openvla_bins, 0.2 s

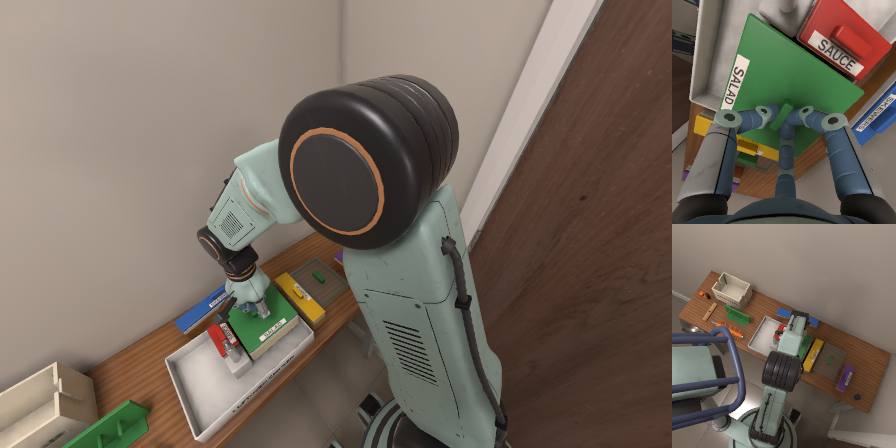R -197 215 589, 1 76 64, -69 -46 55, 6, tips 0 -15 145, 5 8 142, -5 8 142. Base. Head -45 40. Camera 635, 0 -76 -65

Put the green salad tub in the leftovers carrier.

128 136 135 127 127 127 18 128 128 128 128 128 128 128 128 128 128 128 128 128 128
